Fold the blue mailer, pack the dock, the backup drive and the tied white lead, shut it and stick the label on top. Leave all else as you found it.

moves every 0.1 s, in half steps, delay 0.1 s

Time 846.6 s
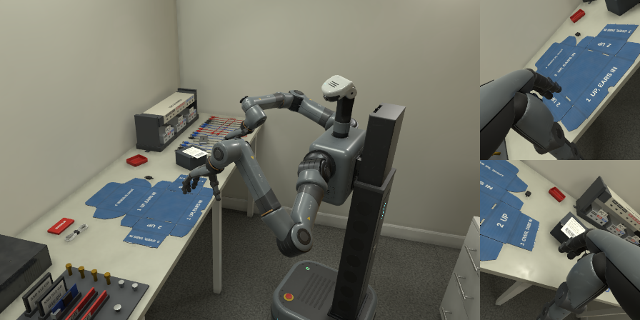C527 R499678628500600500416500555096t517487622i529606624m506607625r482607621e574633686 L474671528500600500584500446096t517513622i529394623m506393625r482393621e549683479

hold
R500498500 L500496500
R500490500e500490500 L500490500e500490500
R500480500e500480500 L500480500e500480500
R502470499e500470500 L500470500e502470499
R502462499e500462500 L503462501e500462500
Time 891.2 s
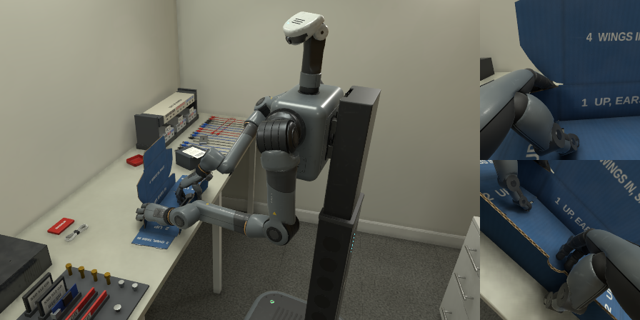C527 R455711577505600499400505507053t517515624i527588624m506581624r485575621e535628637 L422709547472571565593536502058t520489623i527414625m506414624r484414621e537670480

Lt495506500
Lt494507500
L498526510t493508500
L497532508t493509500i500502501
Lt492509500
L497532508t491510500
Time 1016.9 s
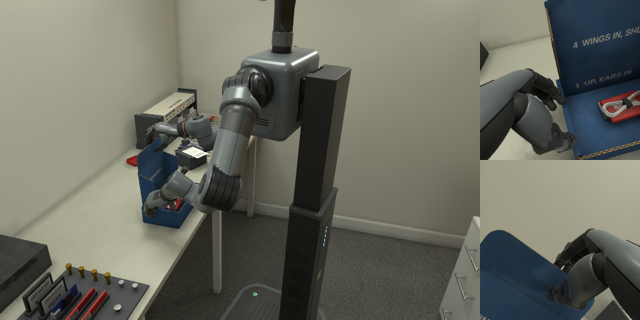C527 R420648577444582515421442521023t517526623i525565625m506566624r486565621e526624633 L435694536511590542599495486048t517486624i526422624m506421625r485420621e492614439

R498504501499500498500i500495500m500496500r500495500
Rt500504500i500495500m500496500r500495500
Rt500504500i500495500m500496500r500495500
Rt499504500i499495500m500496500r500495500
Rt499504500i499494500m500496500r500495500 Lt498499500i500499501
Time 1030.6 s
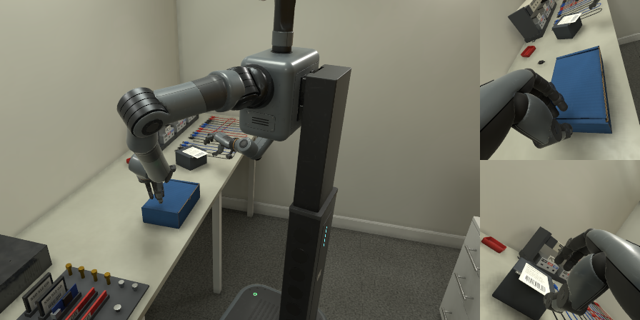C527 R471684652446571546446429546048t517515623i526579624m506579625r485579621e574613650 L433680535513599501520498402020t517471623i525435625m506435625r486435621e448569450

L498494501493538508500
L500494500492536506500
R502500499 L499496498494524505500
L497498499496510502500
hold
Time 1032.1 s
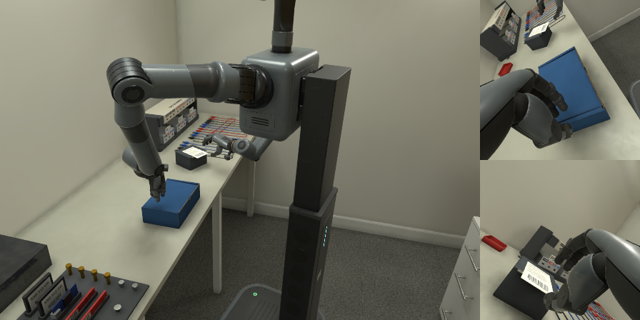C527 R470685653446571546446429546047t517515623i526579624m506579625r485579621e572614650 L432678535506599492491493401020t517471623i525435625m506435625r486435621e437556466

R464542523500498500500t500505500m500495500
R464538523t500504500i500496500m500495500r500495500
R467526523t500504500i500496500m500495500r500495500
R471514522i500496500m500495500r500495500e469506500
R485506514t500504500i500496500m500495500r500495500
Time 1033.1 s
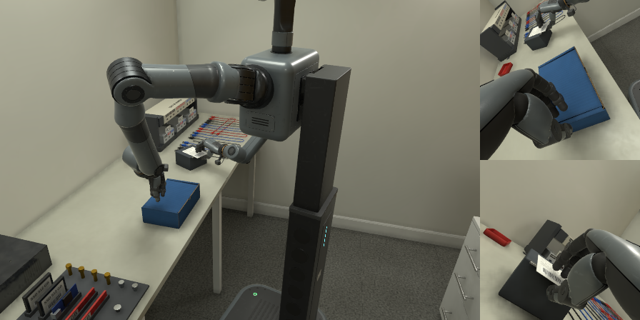C527 R459695660446571545446429545021t517527624i525566624m506563625r486564621e561620647 L432678535506599492491492401020t517471623i525435625m506435625r486435621e437556466

Rt500504500i500496500m500495500r500495500
Rt500504500i500496500m500495500r500495500
Rt500504500i500496500m500495500r500495500
Rt500505500i500496500m500499500r500495500
Rt499500500i500496500r500495500
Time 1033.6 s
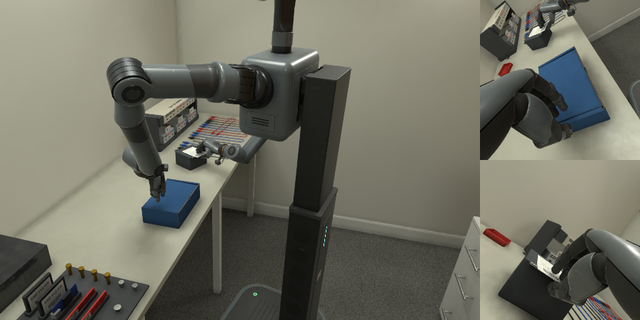C527 R459695660446571545446429545010t517532624i525559624m506557626r487556621e561620647 L432678535506599492491492401020t517471623i525435625m506435625r486435621e437556466

Rt500499500i500495500
Rt500498500i500495500
Ri500495500r500500499
Rt500507498i500498499m500497499r500499500
Rt501510498r500499500
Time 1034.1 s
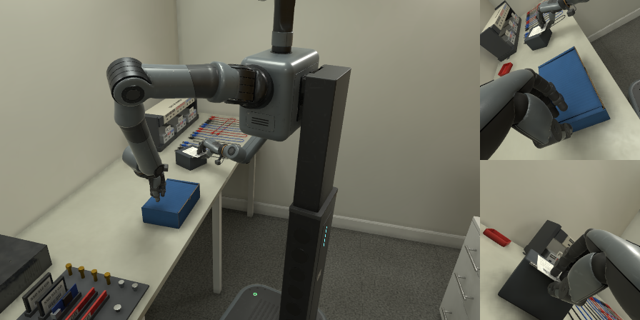C527 R459695660446571545446429545008t517531624i524555625m506557625r487553621e561620647 L432678535506599492491492401020t517471623i525435625m506435625r486435621e437556466

Ri500498498
R503500501500500500500t501506499i500496499m500496499r500498499
R505484497i500496498m500496498r500497499
R510462493t500504499i500495498m500496498
R510446493t500505499i500494498m500496498
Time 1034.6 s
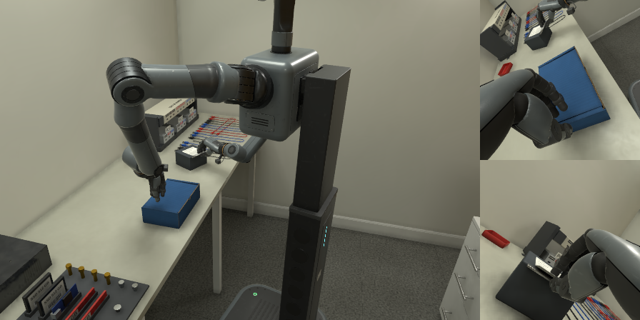C527 R460692660446571545446429545000t517538623i524554624m506554624r487551621e562619648 L432678535506599492491492401020t517471623i525435625m506435625r486435621e437556466

R505438497
R502438499t500506498
R502436499t500508497i500495498
R511424490t501509497i500494498m500497499r500499500e525460523
R520414483t501509497e531452525
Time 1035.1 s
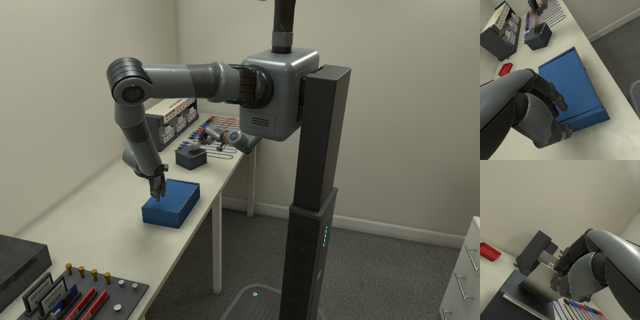C527 R461675659446571545446429545000t517539622i524552624m506553624r487550620e569612653 L432678535506599492491492401020t517471623i525435625m506435625r486435621e437556466

R518440486t501510497i499493498m500496499
R508478494t501511496i499493497m500496498r500499500
R502498499t501512496m500495498
hold
R498502501r500499499
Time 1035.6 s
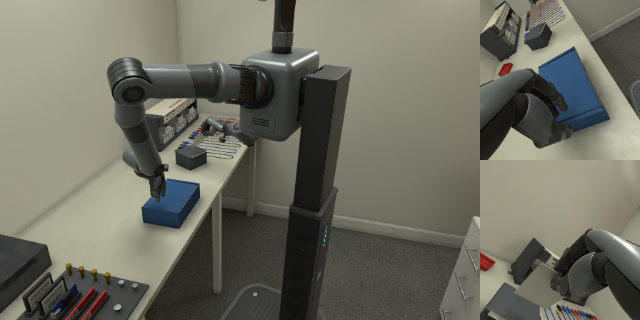C527 R464665656446571545446429545000t517539623i524551624m506552624r487549621e574605656 L432678535506599492491492401020t517471623i525435625m506435625r486435621e437556466

Re513516486
Re528530472
Re536538461
Re536540457
Re535540453
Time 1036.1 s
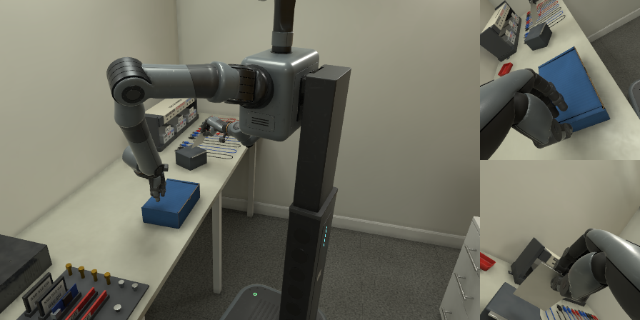C527 R464665656446571545446429545000t517539623i524551624m506552624r487548620e579610651 L432678535506599492491493401020t517471623i525435625m506435625r486435621e437556466

Re531540451
R501500502e528540445
Re526540440
R499498489499492498500e525526452
R494498474496476493500e519498488
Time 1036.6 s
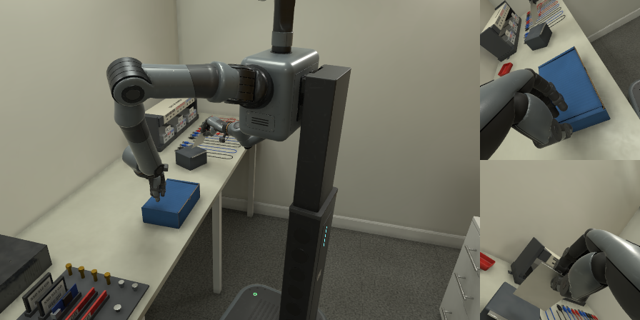C527 R464665656446571545445430545000t517539623i524551624m506552624r487548620e587621637 L432678535506599492491492401020t517471623i525435625m506435625r486435621e437556466

R489496465495466489500
R488496463495464489500
R487496462493464490500
R487498462492464488500
R487496462495462489500m500494497r500501500
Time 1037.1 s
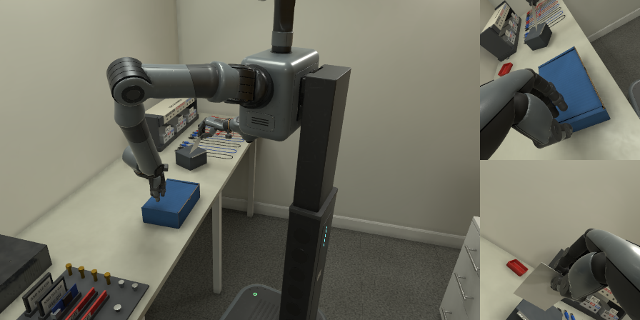C527 R461665646442578523427438529000t517539623i524551624m506552624r487548620e590616640 L432678535506599492491492401020t517471623i525435625m506435625r486435621e437556466

R487496462497462490500
R487498462499462489500
R486498460499462489500
R485496461498464492500
R486496460498464492500e493538472
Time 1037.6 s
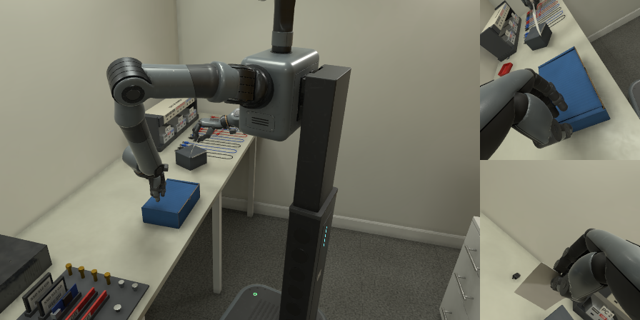C527 R458665634446584502416446502000t517539623i524551624m506552624r487549620e587611646 L432678535506599492491492401020t517471623i525435625m506435625r486435621e437556466

R488498459500462496500e490550458
R488498459498462501500e486554451
R488498459496462506500
R486498460496462506500
R485498458498462505500
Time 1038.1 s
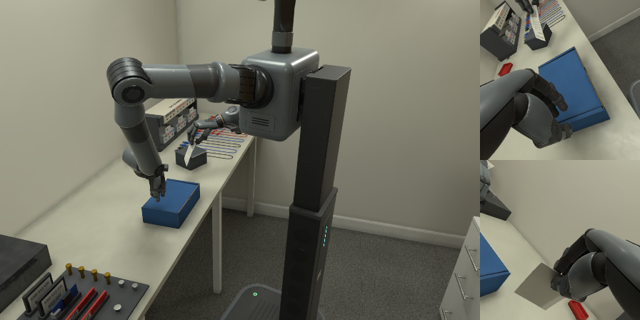C527 R454664623449584482420446473000t517539623i524551624m506552624r487549620e584623636 L432678535506599492491493401020t517471623i525435625m506435625r486435621e437556466

R486500460498462505500
R486500460498462505500
R485498458496462505500
R485498458496462505500
R485498458496462505500
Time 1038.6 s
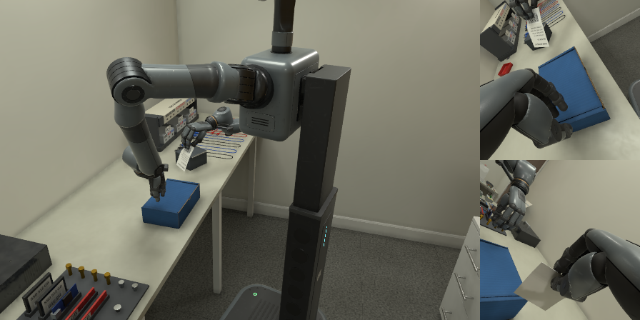C527 R451664611454581463437441449000t517539623i524551624m506552624r487549620e572627636 L432678535506599492491492401020t517471623i525435625m506435625r486435621e437556466

R485498458497462504500
R485500458496462502500
R485500458495462503500
R484498459495462503500
R484498459495462503500
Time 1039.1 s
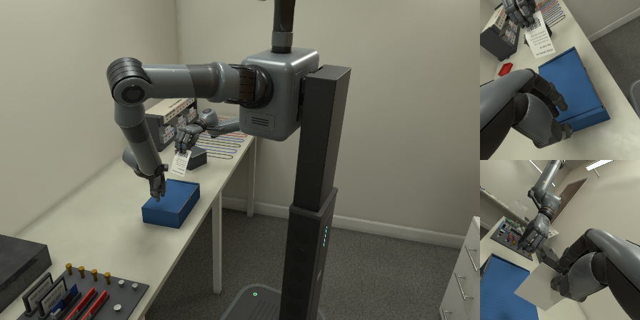C527 R447663599468578446461437433000t517539623i524551624m506552624r487549620e555628638 L432678535506599492491492401020t517471623i525435625m506435625r486435621e437556466

R484498456495462503500
R484504446495470503500t501511496m500494496
R479514432494482501500
R478524417492490502500
R478528408492496502500
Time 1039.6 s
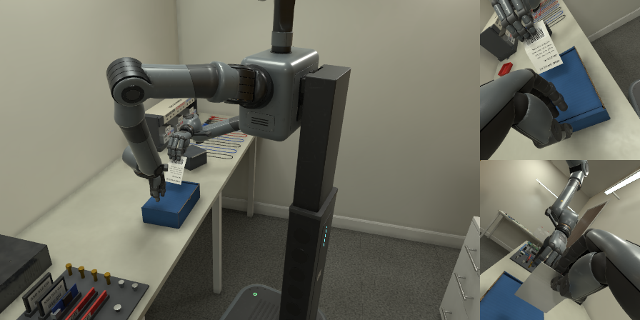C527 R442665584482573434481432429000t517539623i524551624m506551623r487549620e537628634 L432678535506599492491492401020t517471623i525435625m506435625r486435621e437556466

R483522430495500503500
R491510469
R498502496500502500500
R502500504
hold
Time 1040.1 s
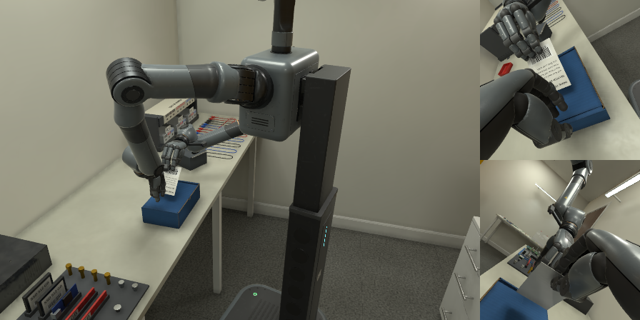C527 R439669572482571432482429431000t517539623i524551624m506551623r487549620e531630626 L432678535506599492491493401020t517471623i525435625m506435625r486435621e437556466

R499510494
R495528482
R496536488
R501536506
R506534521
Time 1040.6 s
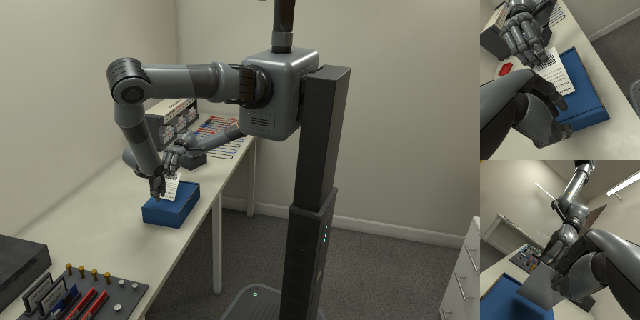C527 R439675570482571432482429431000t517539623i524551624m506551623r487549620e530631623 L432678535506599492491493401020t517471623i525435625m506435625r486435621e437556466

R509534527
R508538529 L506510521
R506540526 L513524552
R504540521 L516534566
R503536514 L515536564
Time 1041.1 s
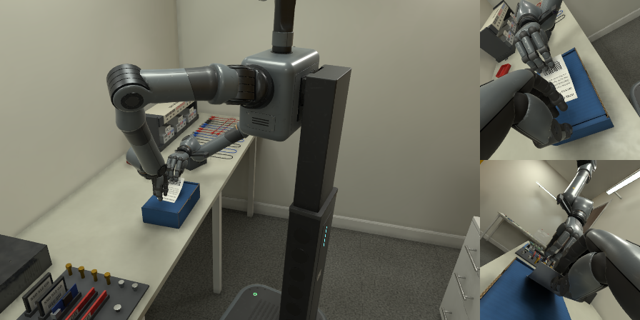C527 R441685577482571432482429432000t517539623i524551624m506551623r487549620e527630622 L434682542506599492491492401020t517471623i525435625m506435625r486435621e436560468

R504532512 L512536550
R504528507 L510534533
R503520505 L506528517
L501522506
L500520500
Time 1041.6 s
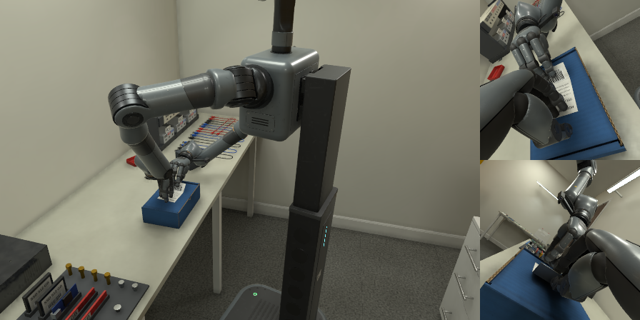C527 R441692580482571432482429432000t516539623i524551624m506551623r487550620e521629618 L437691552507599492491492401020t517471623i525435625m506435625r486435621e433574473

L500518500
L500514500
Lm500499500
L499506498500498500500
Lm500497501
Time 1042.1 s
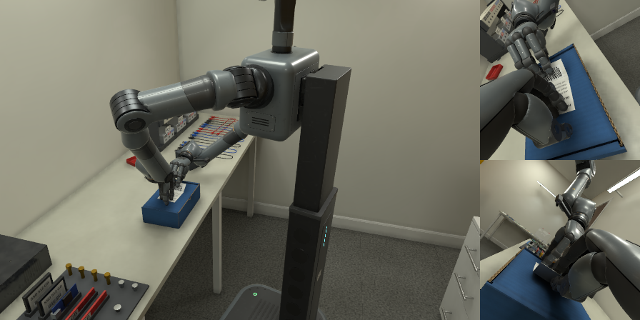C527 R442692580482571432482429432000t516539623i524551624m506551623r487550620e521629618 L437693553506600493491493401019t517471623i525435625m506437624r486435621e434577474

hold
hold
Lm500496502
Ri500494498m500494497
R497502499 Lm500495502
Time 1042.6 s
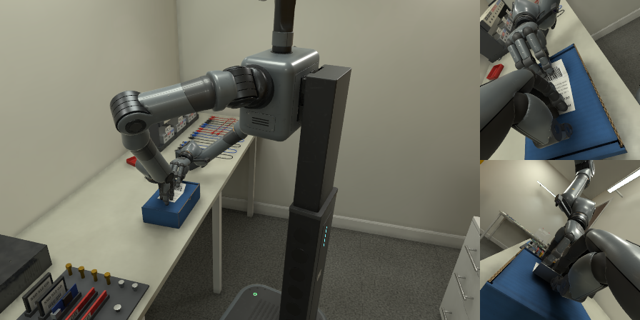C527 R442692580482571432482429431000t516539623i524551624m506551623r487550620e521629618 L437694553506600493492494401018t517471623i525435624m506437624r486435621e434578473

hold
Lm500494502
hold
Lm500494503
R498500501t501508498i500496498m500496498 L498506496m500494503r500499499
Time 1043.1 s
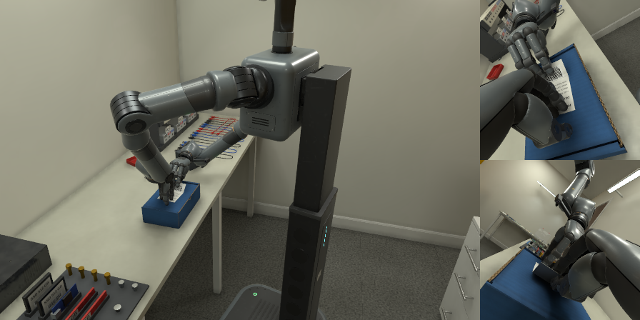C527 R442692579482571432482429431000t517539623i524551624m506551623r487550620e521629618 L437693553506600493492494401019t517471623i525435624m506436624r486435621e434578473

R498498501t500502499i500499499m500499499 L498510496m500493503
R498496501t500499500i500501500m500501500r500501500 L499516498
R498496501t500499500i500501500m500501500r500502500 L498520496r500500501
R498496501t500498500i500502500m500502500r500503500 L500522496m500492504
Rt500497500i500503500m500503500r500503500 L499522494i500498501m500490504
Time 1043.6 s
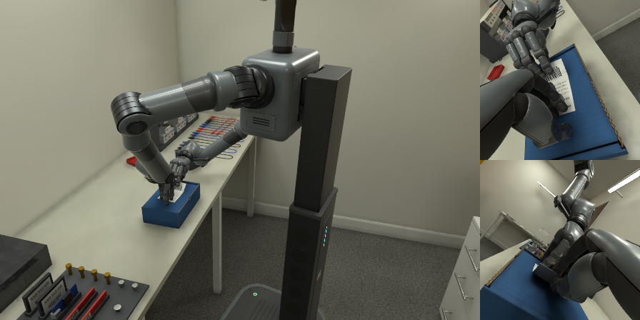C527 R442691579482571432482429431000t516537623i524553624m506552623r487551620e522629618 L437694553506600494492495400017t517471623i525437624m506438623r486434621e434579473

R496498500t500493500i501509500m500508500r499509501
R496496500t500490500i501510501m500509501r499510501 Li500496502m500488505
R497496504t501490500m500508501r499509501 Lm500488505
R497498513t501492500 Li500495502m500487505
R500498522t501494501m500502501 Lm500487505
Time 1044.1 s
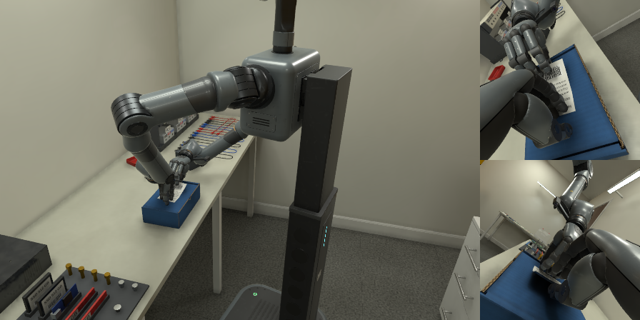C527 R442690579482571432482429431019t516527623i525563625m506563624r486563621e523629619 L437694553506600495492495400017t517471623i525437624m506438623r486434621e435579472

R502496530r500501500 Lm500486505
R504498534 L499524494i500497501
R502498526t499503500 Li500498500
R502498526t499506500
R507492548 Lm500487505
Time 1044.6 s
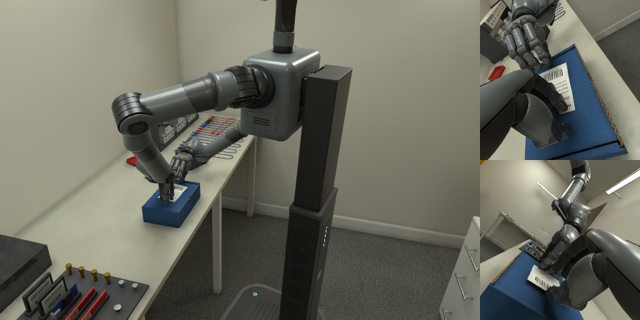C527 R443689585482571432482429432022t517525624i525564625m506564625r486564621e524629622 L437694553506600495492495400019t517471623i525435625m506436624r486434621e434579472

R517484572500502500500 Lm500486505
R530476581500510500500e559504542
R543470579499518498500e590512544
R551466577499522498500 Lm500485505
R546468569498522501500
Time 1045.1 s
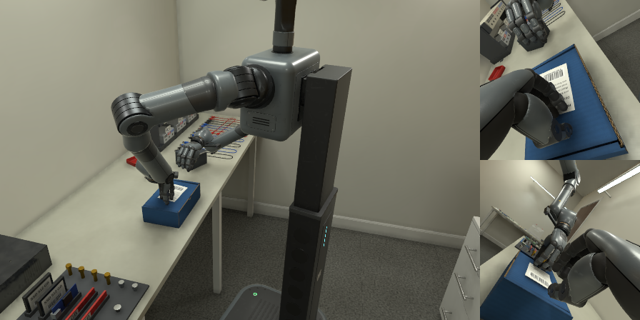C527 R452683604476571434476430433018t516529624i525564625m506564625r486564621e536629631 L436694553505600495492495400019t517471623i525435625m506436624r486434621e435579472

R525482541 Lm500485506
R505496513499504498500
R494502501499500498500 Lm500485506
Li500498501m500484506
L498522492
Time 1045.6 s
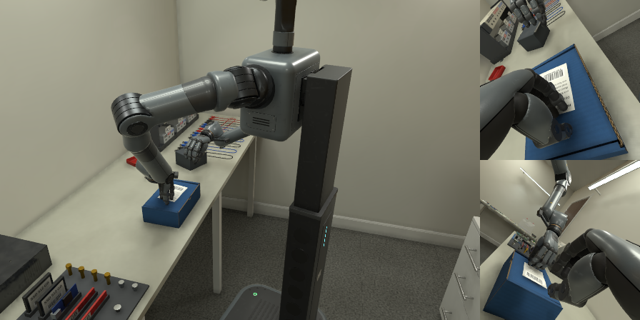C527 R457679612470571436471429436018t516529624i525564625m506564625r486564621e549629636 L436694553505600495492495400019t517471623i525434625m506436624r486434621e435579472

L500510496
L501498502i500499500
L504488507i500501499m500485505
L505482513i500502499
L509484531m500493501
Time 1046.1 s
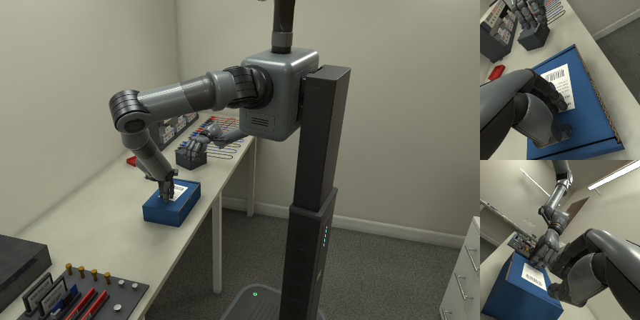C527 R456679611471571436471429436018t516529624i525564625m506564625r486564621e549629635 L437691554506600493492493400025t517471623i525434625m506424629r486434621e434577473

L515494546m500508497
L515500555m500513495
L512502550m500512496
L508508529
L502516508
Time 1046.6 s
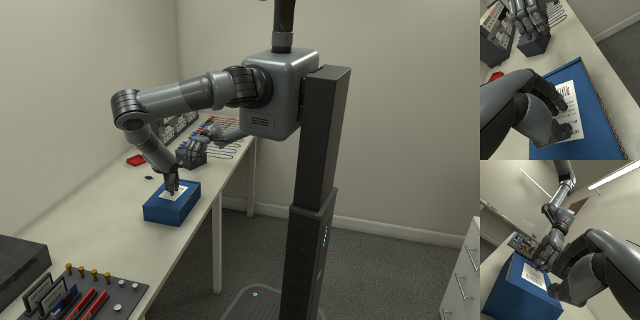C527 R456679612470571436470429436018t516529624i525564625m506564625r486564621e549629636 L440690566507599492492493401021t517471623i525435624m506433625r486434621e432579480

L499520498
L501520497
hold
L501506497
L502490504
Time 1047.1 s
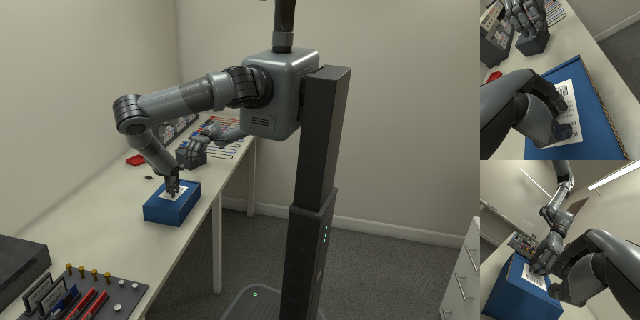C527 R457679612470571436471429436018t516529624i525564625m506564625r486564621e549629635 L440693567506600493492494401019t517471623i525435624m506436624r486435621e432582481

L504478512m500498501
L509480527
L515492537
L516498544
L511500539
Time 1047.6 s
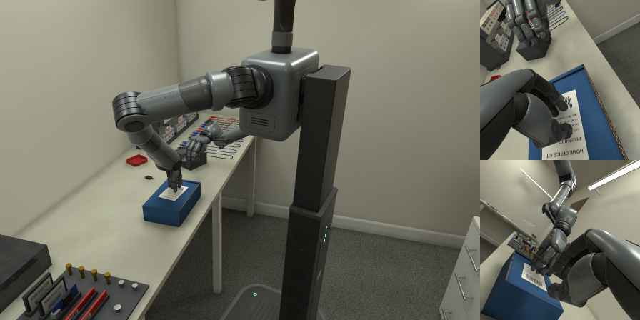C527 R456679611470571436471429436018t516529624i525564625m506564625r486564621e549629635 L442690572507600492492493401020t517471623i525435624m506434625r486434621e431581484

L506508521m500501500
L501518506
L502522499
L502518499
L499510498
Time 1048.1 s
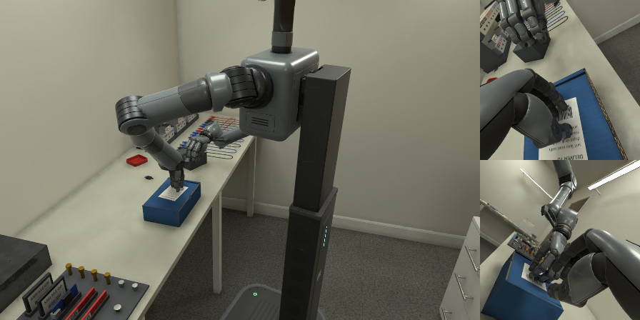C527 R456679612470571436471429436018t516529624i525564625m506564625r486564621e549629635 L444693577507600493492493401019t517471623i525435624m506436624r486435621e431585489

Lm500498501
L500508496
Lm500497502r500499500
Lm500496502
hold
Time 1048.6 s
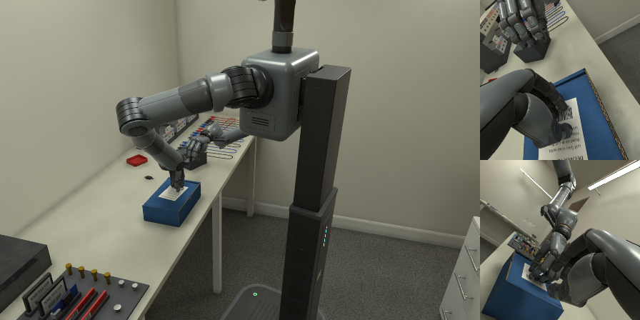C527 R456679612470571436471429436018t516529624i525564625m506564625r486564621e549629635 L444693577506600493492494400019t517471623i525435624m506437623r486435621e432586488

L500510496497500499500m500495502
L500514496
L500516496m500494503
L499516494
L499516494m500493504r500498501
Li500499501m500492504
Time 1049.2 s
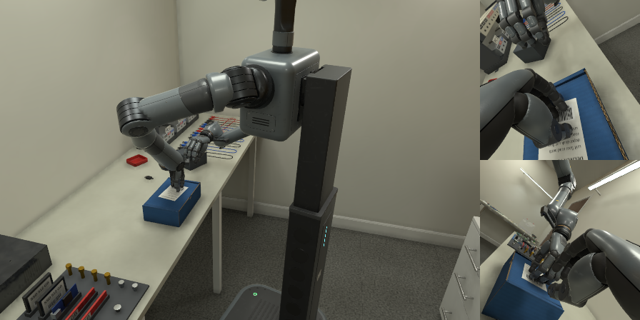C527 R457679611470571436471429436018t516529624i525564625m506564625r486564621e549629635 L444694577506600494492494400018t517471623i525436624m506438623r486436620e432587489

hold
Lm500491504
Lm500490504r500498501
R500498504t500497500i500503500m500503500r500503500 L498510492t500504500i500495500m500486504r499494501
R513490520t500492500i501509500m500509500r499509500 L496478484t500509500i501488500m500478503r499490500
R523484531t500487500i501514500m500514500r499514500 L495450469497498499500t500514500i502482500m500472502r498483500
R520488521t500484500i502517500m500516500r499515500 L494450445501492502500t500517500i502484500m500479499r499485500
Rt500486500i501514500m500514500r499513500 L494468418504488503500t500513500i501490500m500495498r499489500
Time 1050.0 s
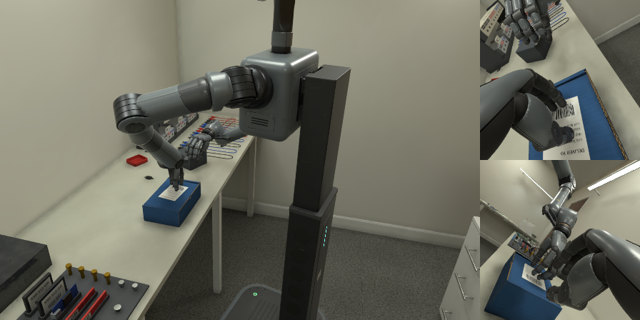C527 R459677615471571436470429436034t516522624i526572625m506572625r485573621e552628637 L443688574506600493493493400042t517479623i526424625m506417626r485425621e431582485

L491478403504486503500m500503499
L487480403504486503500
Rr500502500 L486482406502486504500m500503500
L489484407502486504500
L492482410502488504500
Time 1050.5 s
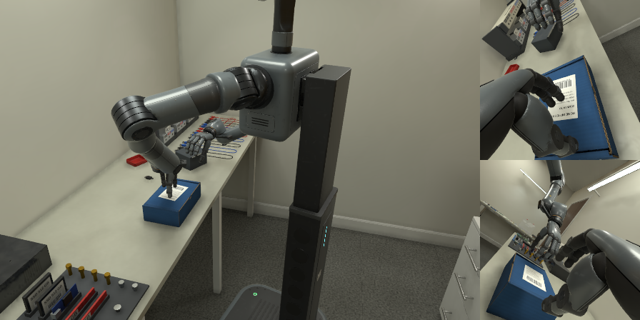C527 R460677615471571436471429436062t516508624i527586625m506586625r484586621e553628638 L440681550503600496506496400062t517492623i527414625m506413625r484414621e441576459

L491482408504488503500
L489482407504486503500
L490484413502488504500
L494492449
L499498485500498500500
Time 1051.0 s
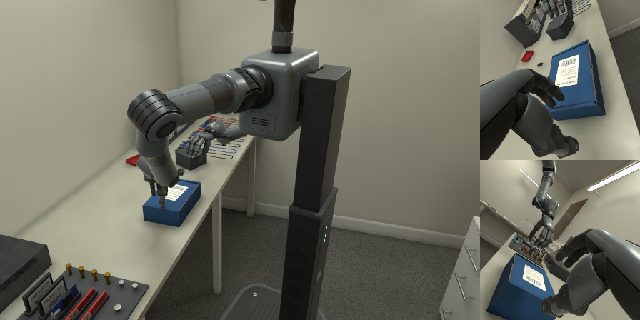C527 R460677616470571436471429436062t516508624i527586625m506586625r484586621e552628638 L437676526500600500518500402062t517492623i527414625m506414625r484414621e457567441

hold
hold
hold
hold
hold
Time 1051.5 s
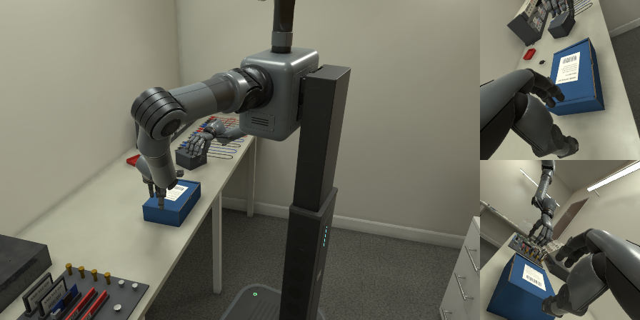C527 R460677616470571436471429436062t516508624i527586625m506586625r484586621e553628638 L436676524500600500518500402062t517492623i527414625m506414625r484414621e459566440

R502500499
hold
hold
hold
hold
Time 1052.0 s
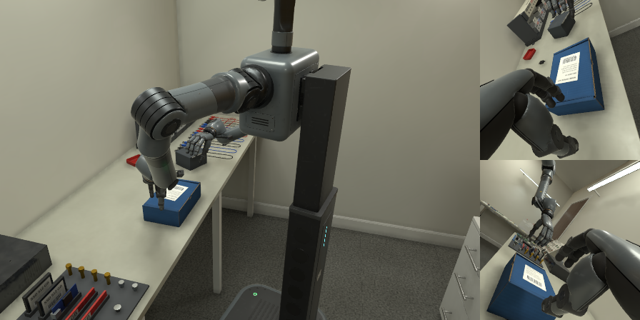C527 R460677616470571436471429436062t516508624i527586625m506586625r484586621e553628638 L436676524500600500519500402062t517492623i527414625m506414625r484414621e459566440

hold
hold
hold
hold
hold
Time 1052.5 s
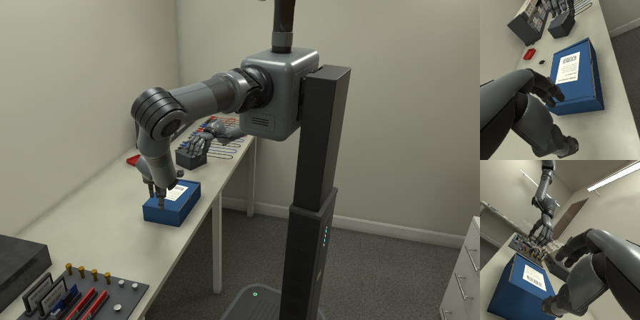C527 R460677616470571436471429436062t516508624i527586625m506586625r484586621e553628638 L436676524500600500519500402062t517492623i527414625m506414625r484414621e459566440

hold
hold
hold
hold
hold
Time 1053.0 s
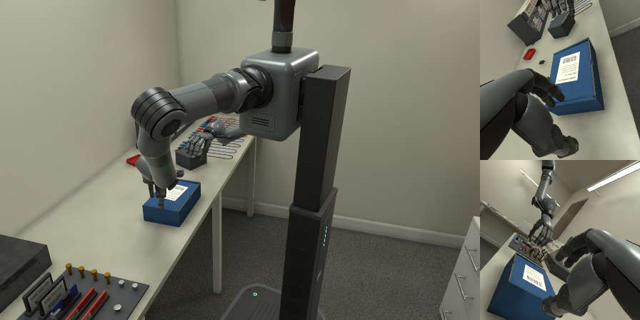C527 R460677616470571436471429436062t516508624i527586625m506586625r484586621e553628638 L436676524500600500519500402062t517492623i527414625m506414625r484414621e459566440

done
